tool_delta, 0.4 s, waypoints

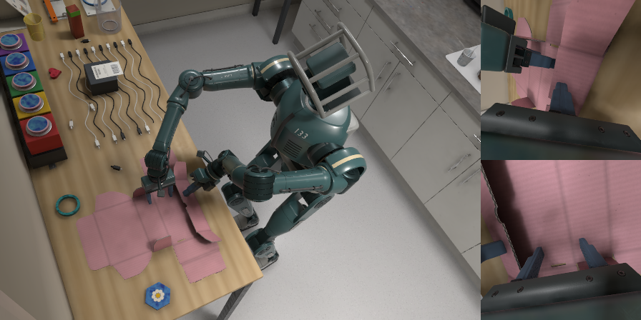R -66 1398 701, 8 99 -15, -89 0 -45, 70. L 31 1376 715, -63 71 -31, 64 70 31, 0. Base. Camera 1415, 14 83 53, 99 -17 0

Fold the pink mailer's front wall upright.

R499497510502500500476 L499499479490500500540 B500500500
